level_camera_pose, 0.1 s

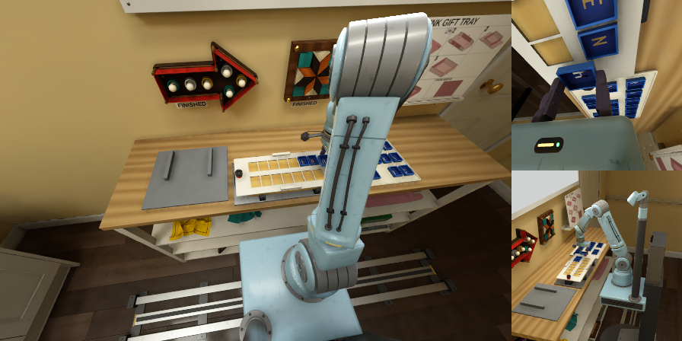R 272 512 464, 1 100 0, -12 0 99, 49. Base. Camera 614, 0 80 60, 100 0 0
R568628366501600500488500599049 B500500500

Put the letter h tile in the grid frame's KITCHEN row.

R552628369500600500488500599046
